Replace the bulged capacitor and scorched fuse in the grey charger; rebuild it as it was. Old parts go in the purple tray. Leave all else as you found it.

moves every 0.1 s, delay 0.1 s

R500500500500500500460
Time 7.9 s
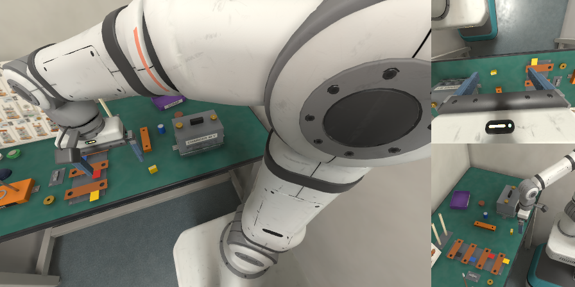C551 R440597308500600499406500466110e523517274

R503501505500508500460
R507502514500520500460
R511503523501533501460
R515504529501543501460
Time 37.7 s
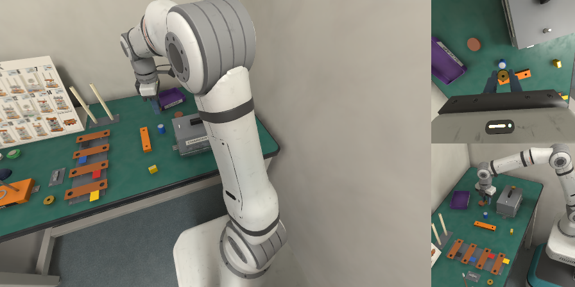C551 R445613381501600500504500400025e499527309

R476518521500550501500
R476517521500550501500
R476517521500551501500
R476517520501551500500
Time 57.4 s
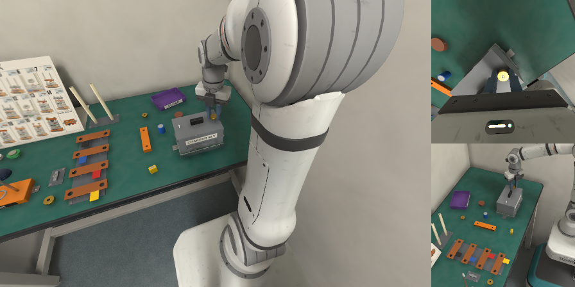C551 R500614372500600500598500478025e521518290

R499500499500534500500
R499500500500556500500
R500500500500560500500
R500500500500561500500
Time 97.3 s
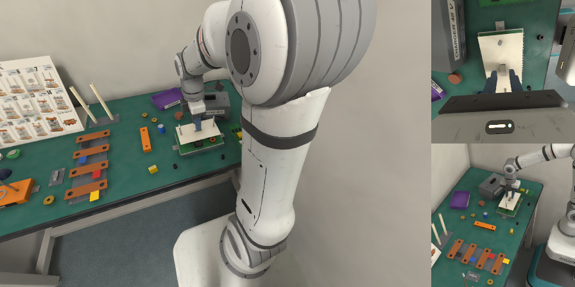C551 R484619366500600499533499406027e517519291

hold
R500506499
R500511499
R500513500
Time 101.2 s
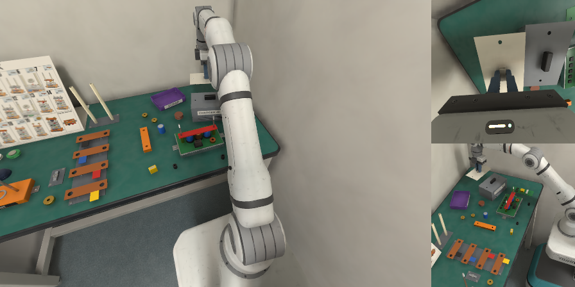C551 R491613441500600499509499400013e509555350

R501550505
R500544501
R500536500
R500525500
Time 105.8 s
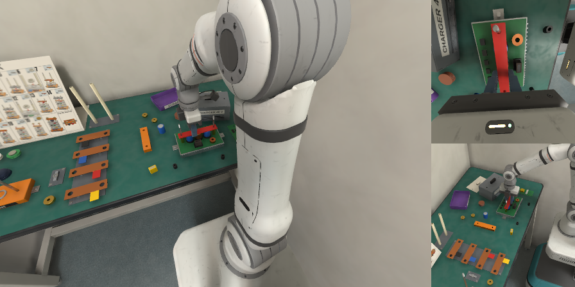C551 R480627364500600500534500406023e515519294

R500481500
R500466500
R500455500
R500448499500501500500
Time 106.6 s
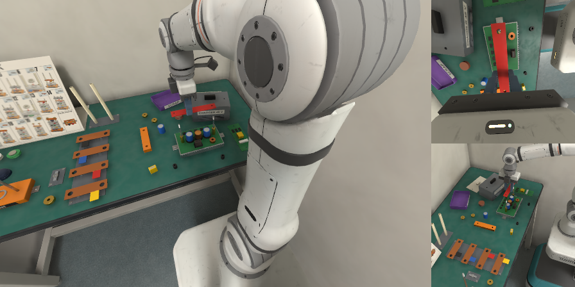C551 R477598364500600500527500404023e519518284

R452514495499526500500
R451526495500527501500
R452528495500527501500
R453528495500526501500
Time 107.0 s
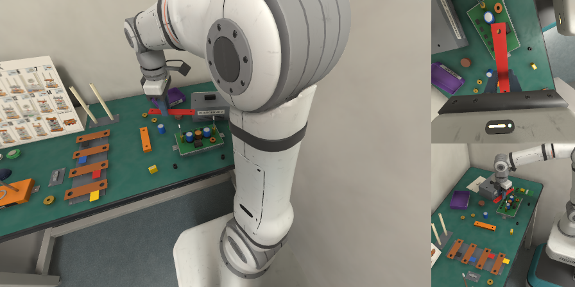C551 R458601362501600500491500400023e512519291

R452528496500526501500
R452527495500527501500
R452527495500527501500
R452528495500526501500
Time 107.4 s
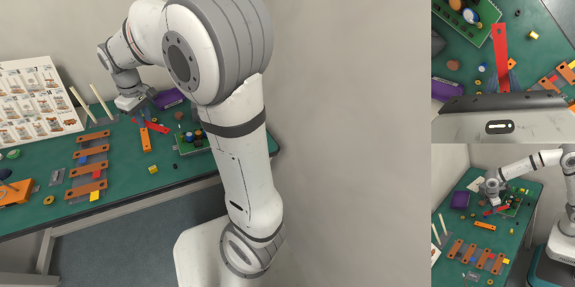C551 R437612360500600500453500412023e499524299

R454529495500526501500
R459534495500523501500
R466539496500519501500
R480540498500511501500
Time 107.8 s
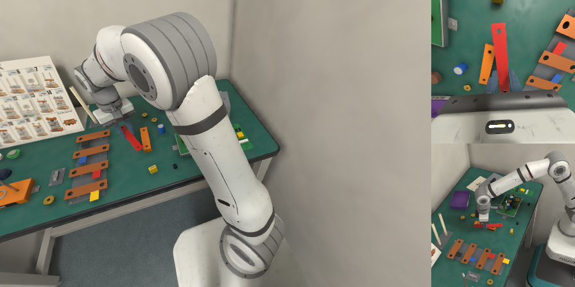C551 R418625358500600500424500435023e485531305

R492536500500505500500
R499526500
R500517500
R500507499
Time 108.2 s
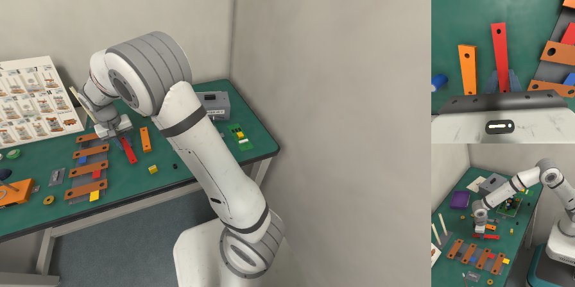C551 R412640358500600500418500443023e477537309

R500502500
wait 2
R500501500500500500514
R500500500
R500499500
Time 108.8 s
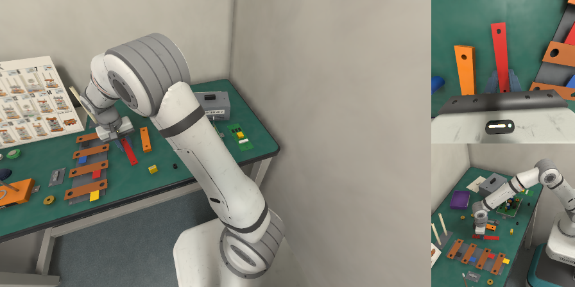C551 R412642358500600500418500443023e476537310

R501495500
R501485500
R502474502501499500500
R509465508501495500500
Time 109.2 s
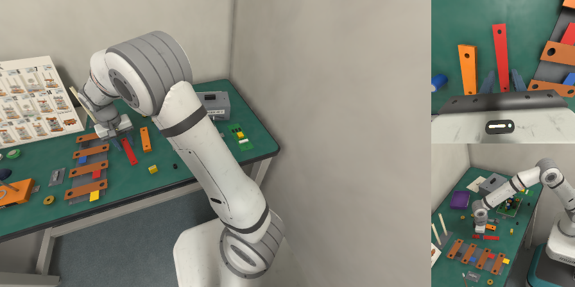C551 R412638358500600500418500443037e477536309

R519463517500489500500
R530472525500484500500
R536483528500480500500
R542492527500477500500
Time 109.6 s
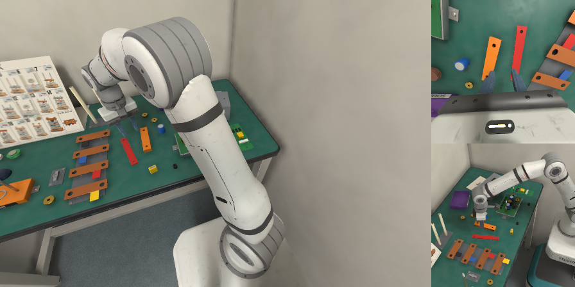C551 R422625366500600500429500429037e485532308

R546498524500475499500
R549501519500474499500
R550501514500473499500
R552500507500472499500
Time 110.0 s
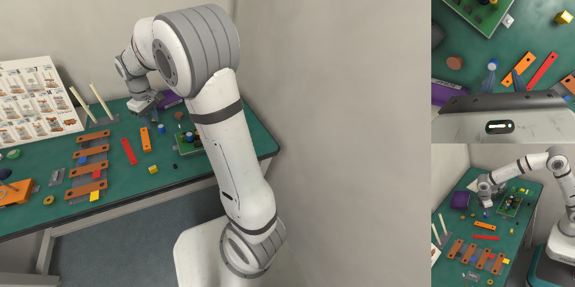C551 R442624375500600500460499408037e494529309

R552500501500473499500
R552500494500474500500
R551500489500474500500
R549500484501475499500
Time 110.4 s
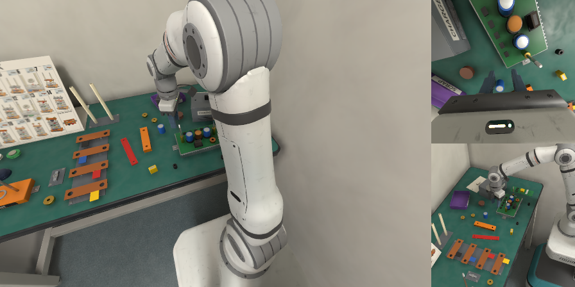C551 R464624374499600499499499400037e505524305

R546501481501477499500
R538500483500481499500
R528500487500486499500
R514500493500493499500
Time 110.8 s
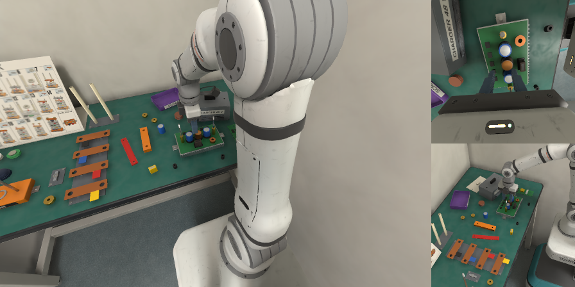C551 R482624367500600500530500405037e515520295

R505500497
hold
hold
R500506500
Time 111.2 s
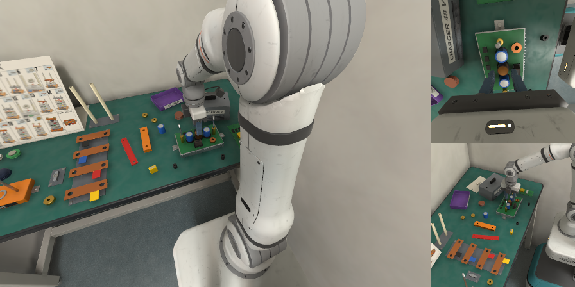C551 R484624366500600500533500406037e517519292

R499513500
R499517501
R500515501
R500509500
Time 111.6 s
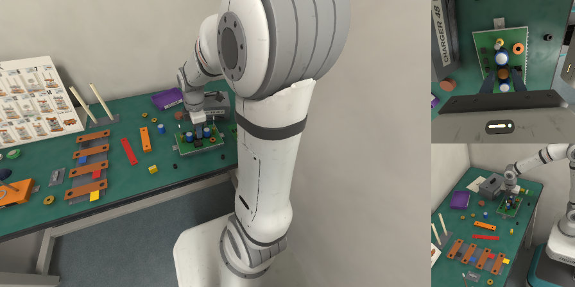C551 R484630366500600500533500406037e515520295

hold
hold
R500499500500499500463
hold
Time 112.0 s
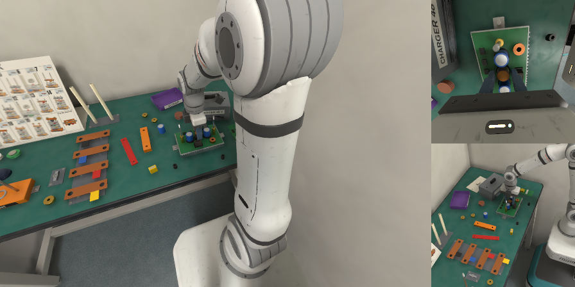C551 R484631366500600500533500406037e515520296

R500500500
hold
hold
hold
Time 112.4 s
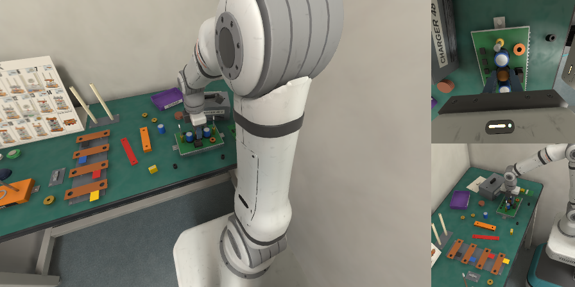C551 R484631366500600500534500406026e515520296

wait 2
R500493500
R500483500
R500469500
R498461502
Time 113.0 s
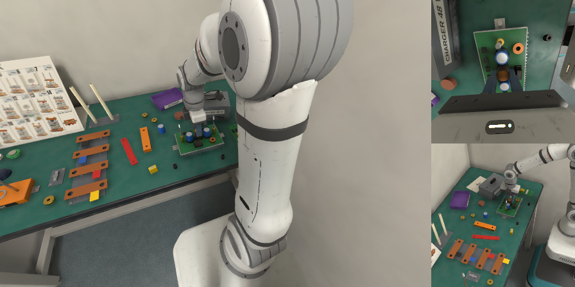C551 R484626366500600500534500406026e516520294

R488466514
R476479529
R467493538
R465499540
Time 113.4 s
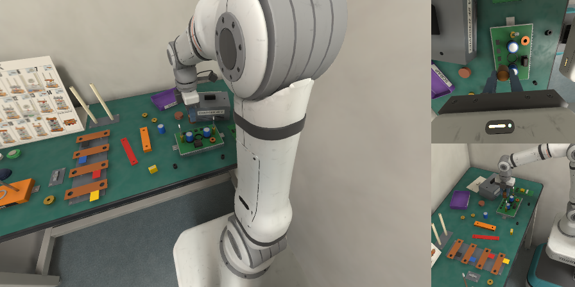C551 R477614374501600500534500406026e515520295

R465501540
R464502541
R464502541
R465501541
